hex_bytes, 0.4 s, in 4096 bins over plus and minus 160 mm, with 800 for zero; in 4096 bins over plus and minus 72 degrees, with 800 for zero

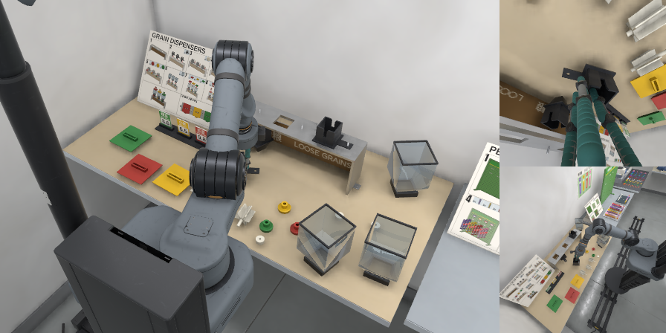R -26 1065 1146, 2 96 27, -56 23 -79, 29. Base. Camera 1164, 0 69 72, 100 1 0

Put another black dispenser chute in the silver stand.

809802827800800800FFF800800800
